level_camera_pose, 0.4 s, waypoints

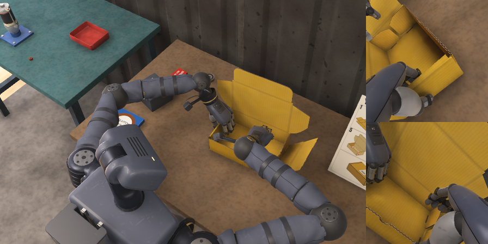R 135 1243 899, 8 98 16, 44 -18 88, 76, tips 15 1 124, 21 90 125, 4 93 125, -13 94 121, -28 92 108. L 11 1340 1057, -10 99 8, -78 -13 61, 7, tips 15 -50 122, 20 -72 125, 4 -71 124, -13 -70 121, -27 -70 109. Base. Camera 1370, -7 77 64, 100 9 0
R534811475508598516544482588076t500500500i500500500m500500500r500500500l500500500 L503835514490599508422487561007t500500500i500500500m500500500r500500500l500500500 B500500500

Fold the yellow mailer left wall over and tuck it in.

R511813486510597521544477587066t500504500i500498500m500496500r500495500l500499501 L502835517490599508425487565000t502475486i500523492m500510496r500505498
